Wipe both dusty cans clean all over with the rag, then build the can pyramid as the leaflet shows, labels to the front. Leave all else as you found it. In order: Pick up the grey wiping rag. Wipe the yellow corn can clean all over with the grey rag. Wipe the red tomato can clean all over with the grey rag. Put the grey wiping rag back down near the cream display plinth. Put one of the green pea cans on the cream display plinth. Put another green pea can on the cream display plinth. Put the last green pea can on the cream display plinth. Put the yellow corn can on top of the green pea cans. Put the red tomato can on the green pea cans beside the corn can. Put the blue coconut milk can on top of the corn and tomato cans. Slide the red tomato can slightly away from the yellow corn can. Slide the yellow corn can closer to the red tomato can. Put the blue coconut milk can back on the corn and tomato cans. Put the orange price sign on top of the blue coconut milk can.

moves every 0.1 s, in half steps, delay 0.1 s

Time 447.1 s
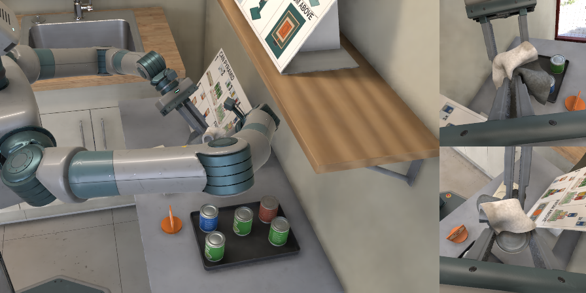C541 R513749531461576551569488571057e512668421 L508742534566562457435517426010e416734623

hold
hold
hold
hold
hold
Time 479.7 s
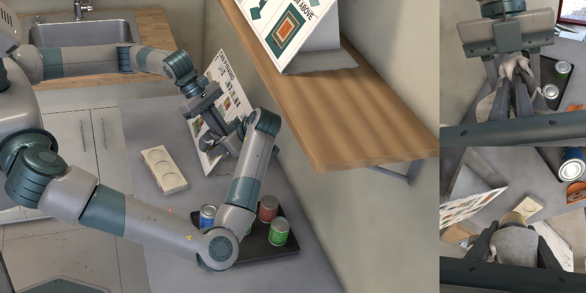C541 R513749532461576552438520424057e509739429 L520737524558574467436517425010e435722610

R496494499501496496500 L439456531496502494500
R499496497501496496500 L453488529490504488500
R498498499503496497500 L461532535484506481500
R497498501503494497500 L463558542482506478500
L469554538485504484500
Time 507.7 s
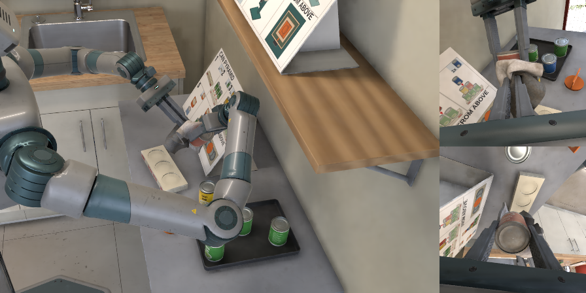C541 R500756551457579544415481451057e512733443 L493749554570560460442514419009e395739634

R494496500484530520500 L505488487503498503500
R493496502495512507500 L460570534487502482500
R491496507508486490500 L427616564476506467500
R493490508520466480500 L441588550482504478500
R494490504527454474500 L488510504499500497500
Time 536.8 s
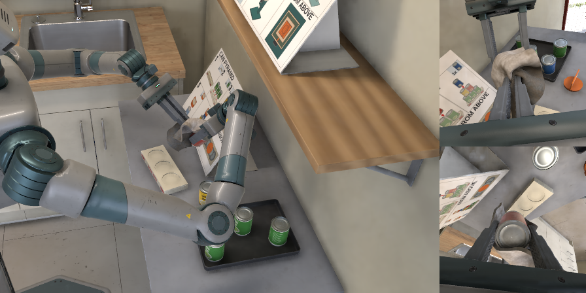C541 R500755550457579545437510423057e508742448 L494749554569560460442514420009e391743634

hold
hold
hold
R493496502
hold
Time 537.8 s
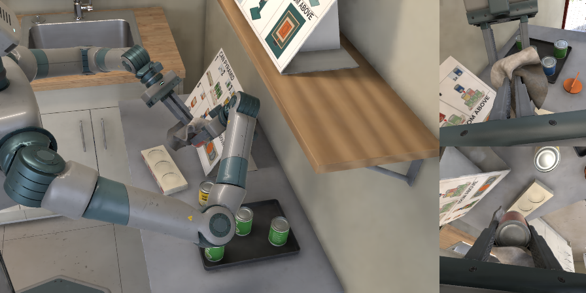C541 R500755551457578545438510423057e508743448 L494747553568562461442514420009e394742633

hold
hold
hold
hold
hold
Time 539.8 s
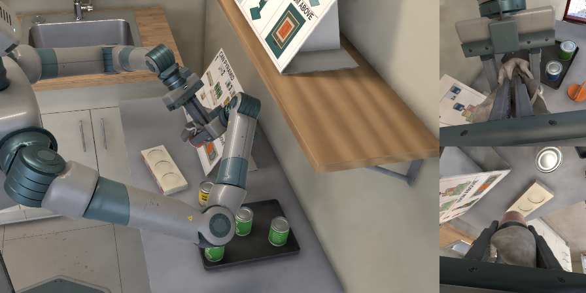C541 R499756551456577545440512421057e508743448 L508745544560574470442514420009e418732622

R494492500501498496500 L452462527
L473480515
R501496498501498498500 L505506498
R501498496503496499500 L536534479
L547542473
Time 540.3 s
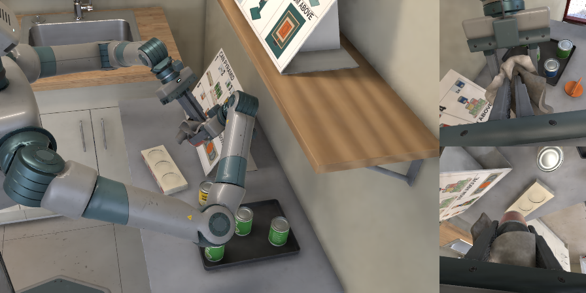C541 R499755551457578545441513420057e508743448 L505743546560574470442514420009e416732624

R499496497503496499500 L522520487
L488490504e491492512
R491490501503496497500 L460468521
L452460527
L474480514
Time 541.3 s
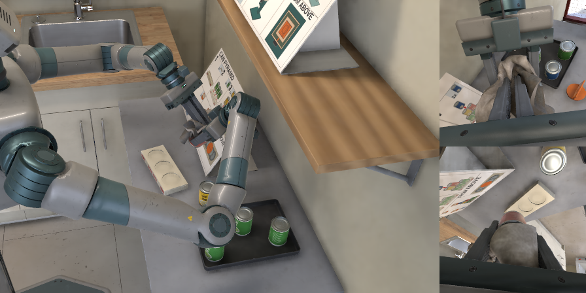C541 R500756551456578545444516418057e508743448 L509746544560574470442514420009e418732622

R492490499501496496500 L453456519
R494492500501496496500 L436442523499500497500
L439458526495502492500
R498498499503498499500 L450494524489504485500
R498498499503496497500 L458536531484504479500
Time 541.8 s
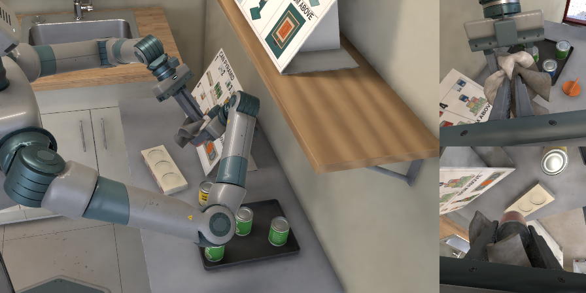C541 R499755551456578545447518417057e508743448 L499740548562571468442514420009e411731628

R498498499504494495500 L456566539481504476500
R498494499507488492500 L440598557480504473500
R496490499510484491500 L435610561480504473500
R494492500512480490500 L471552527492502486500
R494494500513478488500 L516474480506500507500e555476491
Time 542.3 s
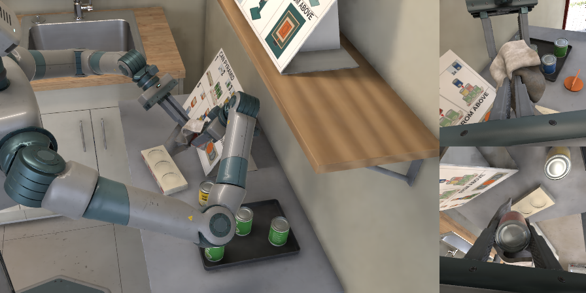C541 R499756551457578545454524415057e508743448 L490755557572556458442514419009e381748635

R496494499515476489500 L557404440517496523500e679408466
R501496496515476488500 L570386428521494529500
R499496497515474488500 L534446459512496515500
R494496500515476489500 L486524508498500495500
R489494502514476486500 L442592553483504477500
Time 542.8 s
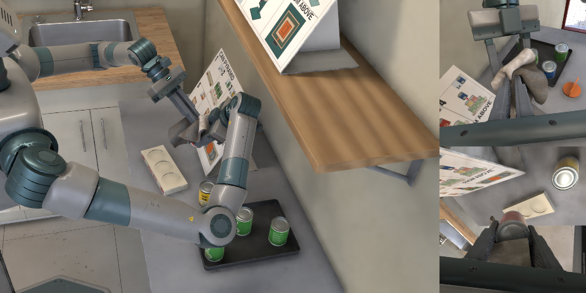C541 R500756550456578545470535411057e508743448 L498742549566566464442514419009e403736631

R487492506514476486500 L427612571480506469500
R490492505514476486500 L463554535489502483500
R496494500514476486500 L515476482506498507500
R500496496518470485500 L560406437519496524500e682410463
R503498493519468484500 L571388424523496530500
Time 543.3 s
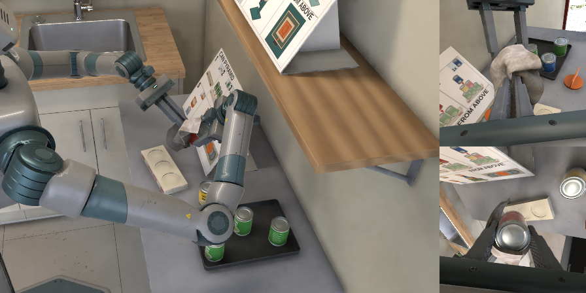C541 R499755551458579545489544411057e508742448 L493749555570560461442514419009e391744634

R499498497517474489500 L534448461512498515500
R491496501509484493500 L482528513495500492500
L454570543486502480500
L455564541
R492490504
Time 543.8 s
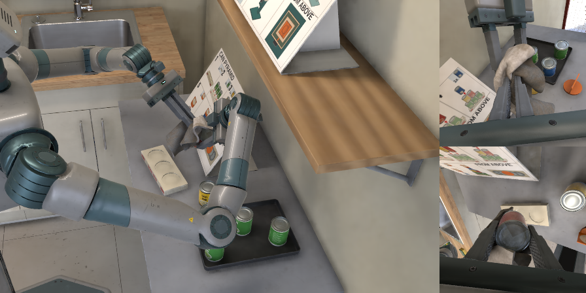C541 R499756551457578545501550413057e508743448 L493749554570560461442514419009e391744634

hold
hold
hold
hold
hold
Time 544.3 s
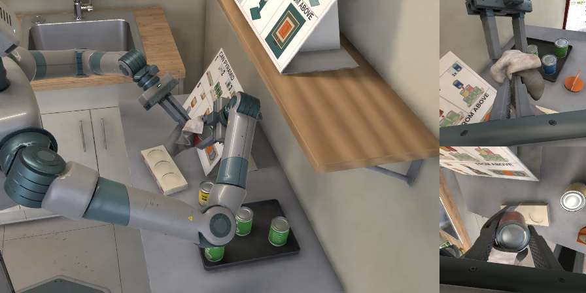C541 R500756550457578545501550413057e508743448 L492751555570559460442514419009e388746634

hold
hold
hold
hold
hold
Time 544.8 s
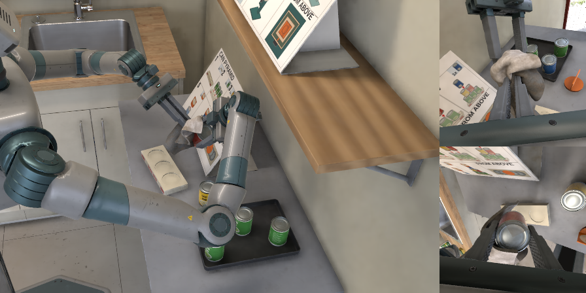C541 R499756550457578545501550413057e508743448 L492751555570559460443514419009e387746634

hold
hold
hold
hold
hold
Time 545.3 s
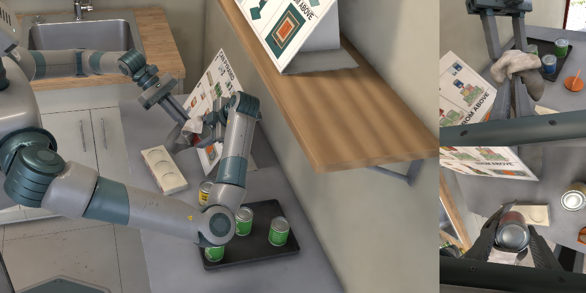C541 R499755550457578545501550413057e508743448 L492751555570559460443514419009e388746634

hold
hold
hold
R496496500522464481500 L481534516493502491500
R496496500539432463500 L463562535487504482500
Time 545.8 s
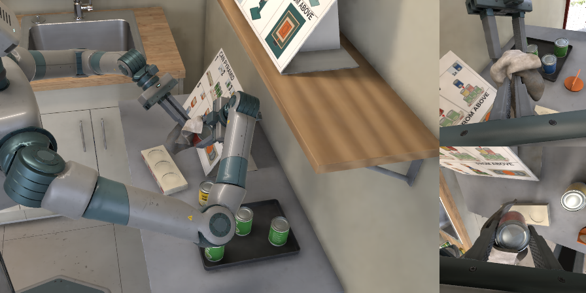C541 R499755550457578545505551414057e508743448 L492751555571558460442514420009e386746634

R496496500540432462500 L460566538487502482500
hold
R496496500512480490500 L486516510
hold
R501498496
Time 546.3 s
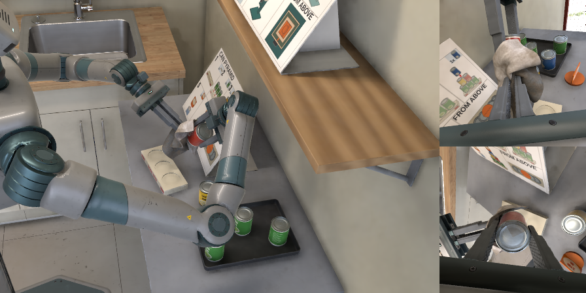C541 R499755551456578545537561430057e508743448 L487760560574550456443514419009e370752636

hold
hold
hold
hold
hold
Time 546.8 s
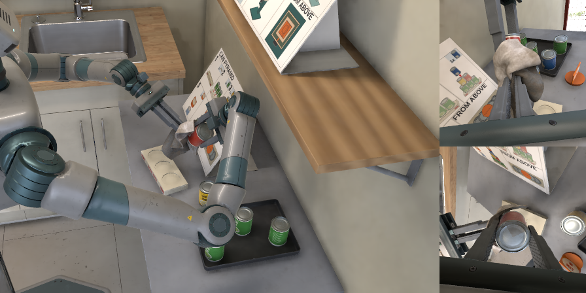C541 R499755551456578545538561431057e508743448 L487760560575550456443514419009e370752636

hold
hold
hold
hold
hold
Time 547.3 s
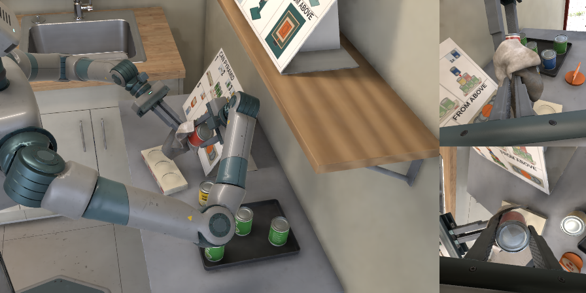C541 R499755551456578545538561431057e508743448 L487760560574550456443514419009e370752636

hold
hold
hold
hold
hold
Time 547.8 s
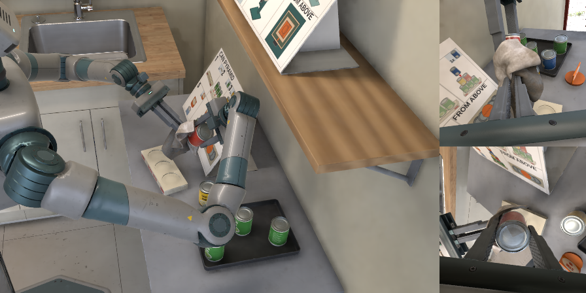C541 R499755551456578545538561431057e508743448 L487760560574550456443514419009e370752636

R499498497503496499500 L499498497
R499498497511482489500 L503490493501500503500
R499498497521464478500 L509482488503500503500
R499496497531448469500 L512476485504500506500
R499496497535438464500e497506507 L512476485504500506500
R499496497545420455500 L501496496501500503500
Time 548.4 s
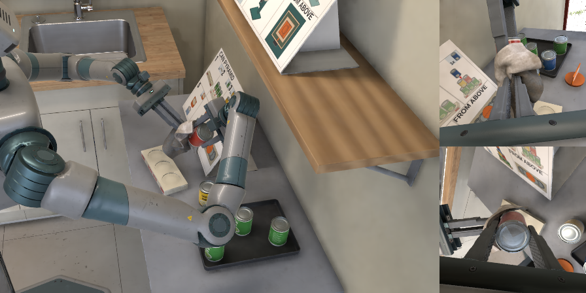C541 R499755551457578545556563446057e508743448 L488757559573552457442514420009e375751635

R498498499554404446500 L491514507497500497500e474502505
R498498499562390438500 L488518510
R497496501566384433500 L492508505
R498496499559394439500 L513476483504500506500
R501496498549414450500 L534444461511498515500
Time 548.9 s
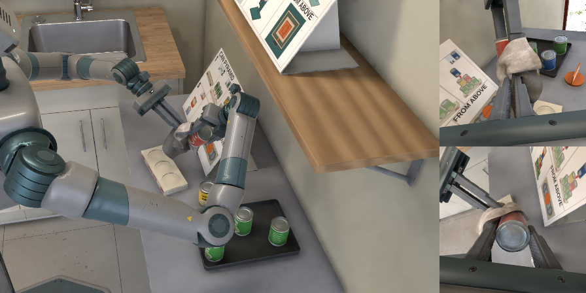C541 R499755551457578545590540518057e507744449 L487759560574551456442514419009e373751636

R501498496527454474500 L557404438519496524500
R499496497505494498500 L571376424524494532500
R494496498491520514500 L557396438520494527500
R492494499487526519500 L515470478508498507500
R491496501492514510500 L469552525492502486500
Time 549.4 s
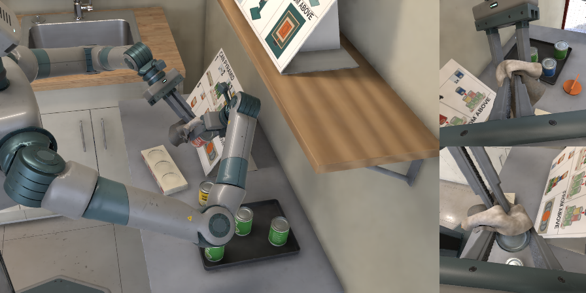C541 R500756550456578545588526540057e508743448 L498742550565567464442514420009e405736630

R490496505505490493500 L434608563479504471500e299604536
R491492507518470481500 L438596558482504474500e318586530
R494492504524456475500 L482524515496500494500
R498492499526454476500 L531444463512498513500
R502496494524460481500 L567390429521496529500
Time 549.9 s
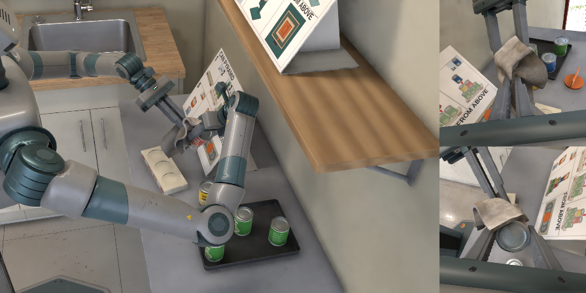C541 R499756551458579545585517551057e508743448 L490753557571556458442514419009e386746634

R502498494520468486500 L558406436519496524500
R496496499518474487500 L513476481506498507500
R490494503514476486500 L465556530490502486500
R490492505512478485500 L430610568479504471500
R490492505512478485500 L436596562482504474500
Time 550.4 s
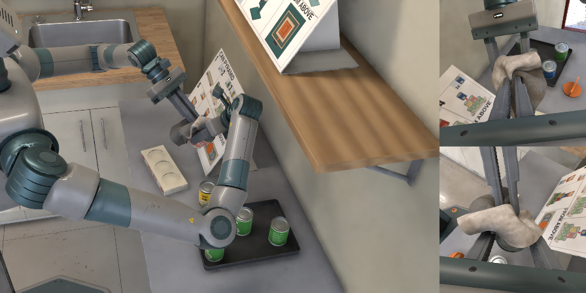C541 R500756550456578545573501569057e508743448 L496746551568563462442514420009e392744633

R495492502513476488500e498504510 L484524515496500494500e459520508
R499494497512480490500 L523462472509498510500
R504496495510486495500 L536448460
hold
L507486488
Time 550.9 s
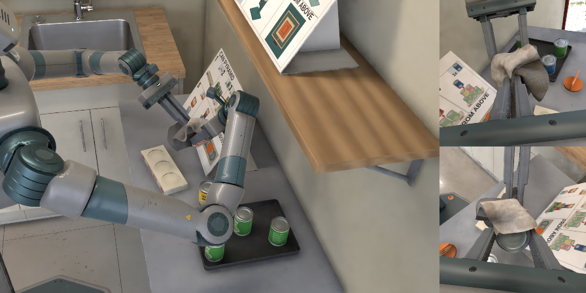C541 R500756550457578545563490577057e507744449 L494749554569561461442514420009e393744633

hold
hold
hold
hold
hold
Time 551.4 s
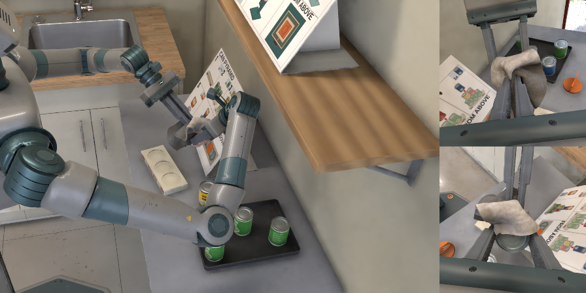C541 R500756551457578545562490578057e507744449 L494748553569562461442514420009e394743633

hold
hold
R494496500
hold
hold
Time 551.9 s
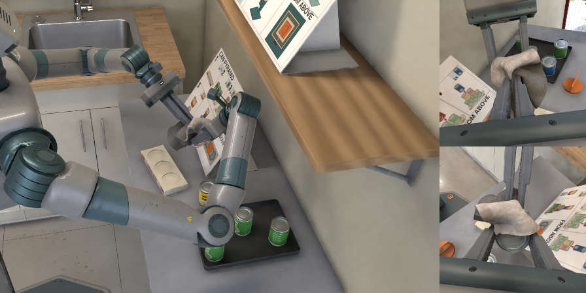C541 R500756551456578545562490578057e507744449 L494748553569562461442514420009e394743633

hold
hold
hold
hold
hold
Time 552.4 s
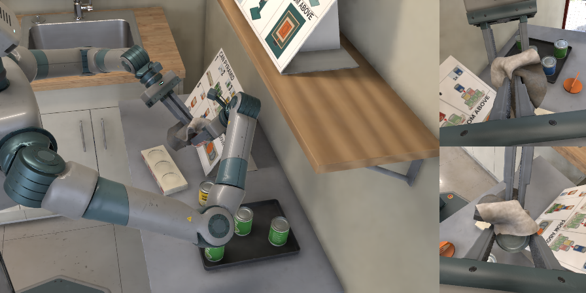C541 R500756551456578545562490578057e507744449 L494748553569562461442514420009e394743633

L515472482506498507500
L528448470510496514500
L536436460516496521500
L536448460517496523500
R496496499500500500500 L545488466515496518500
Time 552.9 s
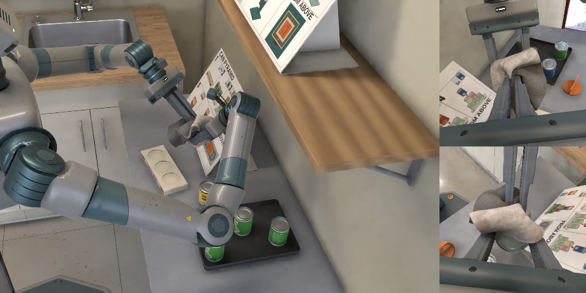C541 R500756551456578545562490578057e507744449 L498741550565568465442514420009e409734629

R496496499501498498500 L555526472
L560550476
R498496499503498499500 L556550476
R498496499503498499500 L523524489500500500500
R498494499503498499500 L488492504
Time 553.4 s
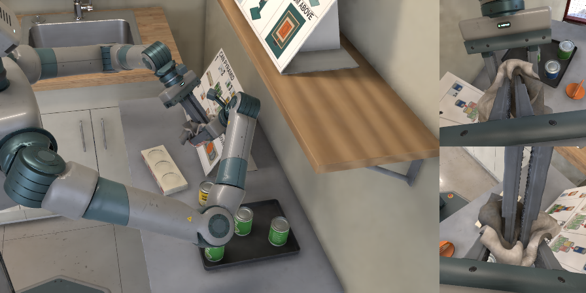C541 R500756551456578545561489578057e507744449 L508746544560574470442514419009e418733622

R496490500503496499500 L461468519
R496492500 L452460525
R498494499501498498500 L474480514
R499496497501498498500 L506508496
L536534477
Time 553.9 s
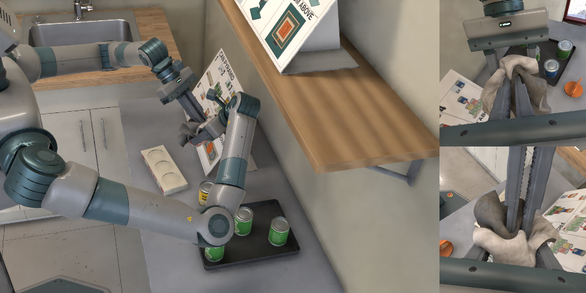C541 R499756551456578545560487579057e507744449 L503742547561573470442514419009e415732625

R501496496503496499500 L545542472
R499496497 L520520486
R496494499503496497500 L485492505
R493490502 L460468521
R496492500501496496500 L452460525
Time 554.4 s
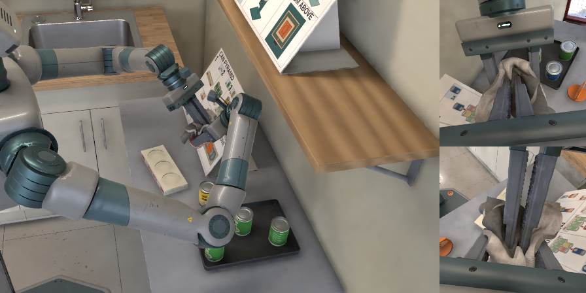C541 R500756551456578545558486580057e507744449 L507745544560574470442514420009e417733623

R498494499 L474480512
R501496498503498499500 L507508494
R501498498503498499500 L536534477
R501496498503498499500 L547542473
R499496497503496499500 L520520486
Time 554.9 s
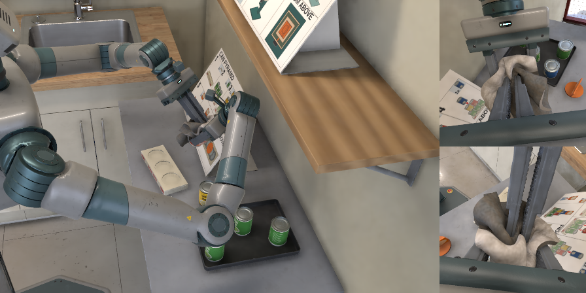C541 R500756551457578545556484581057e507744449 L506744545560574469442514420009e417733623

L486488503
R494492500503496497500 L453458517
R494492500 L436442523499500497500
L440460524495502492500
R498496499503498499500 L450492524489504485500
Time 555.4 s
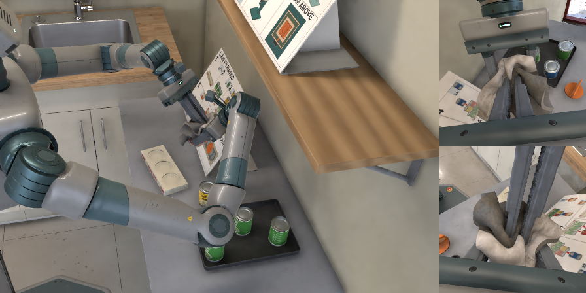C541 R499755551457578545554482582057e507744449 L502741547561573470443514419009e414731626

R498498499503496499500 L458534531484504479500
R498498499503492497500 L455566541483504477500
R498496499507488494500 L442598557481504471500e314602540
R498490499510482491500 L435610561481506471500
R496492500513480488500 L469550527492502486500
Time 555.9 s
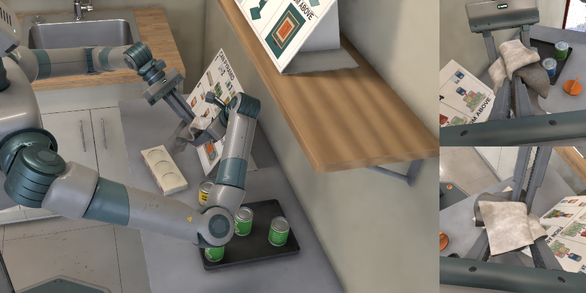C541 R500756551456578545550480584057e507744449 L493749554570560461443514419009e386747634

R496494500513476488500 L516472480506500507500
R496496499515476489500 L557404438519496524500
R501498496515476488500 L570386426522494532500
R500498496515476488500 L534446461512496515500
R494494500514476486500 L486522510496500494500
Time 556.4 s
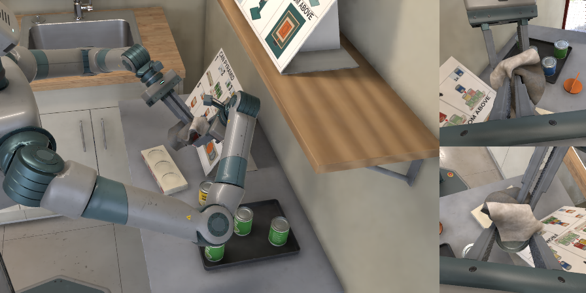C541 R500756551456578545535469588057e507744449 L497742550566566464442514420009e405737630

R489494502514476486500 L442594553483504477500
R489492507514476486500 L427612571479506471500e285602537
R492492505514476486500 L463554535490502486500e397548517
R498494499514476486500 L515476482504498506500e550476491
R501496496516472485500 L560406437519496524500
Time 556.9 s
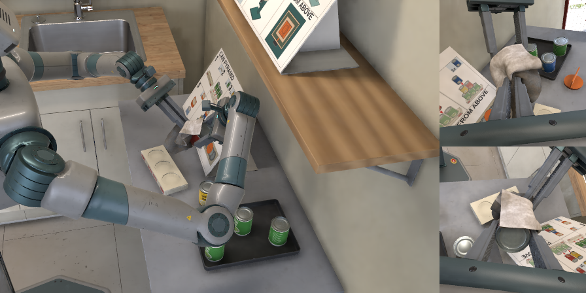C541 R499755552457579545517458589057e507744449 L489754558572556458442514420009e383748634

R503498493518468485500 L571388424523494530500
R497496497517474489500 L534446461512498515500
R491494501 L483524511496500492500
R488494504504492495500 L454570543488502481500
L455564541487502482500
